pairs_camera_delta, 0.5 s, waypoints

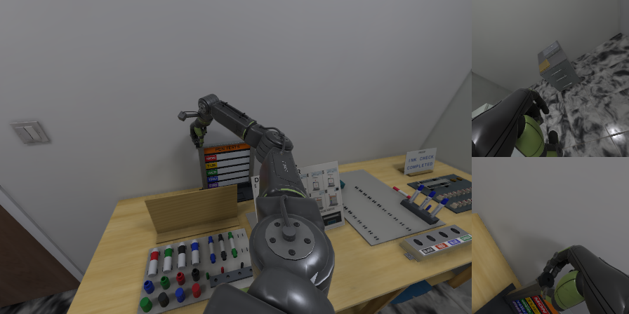R -171 -64 784, 1 85 53, -61 -41 67, 21, tips 15 30 123, 25 66 125, 6 66 124, -10 40 60, -21 39 55. L -684 493 -178, 3 85 53, 90 -25 35, 19, tips 17 -23 106, 17 -71 108, 6 -44 74, -10 -40 66, -21 -39 60. Base. Head -66 31. Camera 680, 0 -85 -52

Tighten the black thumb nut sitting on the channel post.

R: position x=-1 y=+0 z=+0 rotation rx=-0.1 ry=+15.5 rz=+9.6 grip=-15 thumb thumb_x=+5 thumb_y=+32 thumb_z=-14 index index_x=-3 index_y=-17 index_z=-6 middle middle_x=-1 middle_y=-16 middle_z=-7 ring ring_x=+0 ring_y=+1 ring_z=-3 little little_x=+0 little_y=+1 little_z=-4 | L: position x=+0 y=+0 z=+0 grip=+1 thumb thumb_x=+0 thumb_y=+0 thumb_z=+0 middle middle_x=+0 middle_y=+0 middle_z=-1 ring ring_x=+0 ring_y=-1 ring_z=-1 little little_x=+0 little_y=+0 little_z=+0 | base forward=+0 left=+0 turn_left=+0.0 | head pan=+0.1 tilt=+0.0
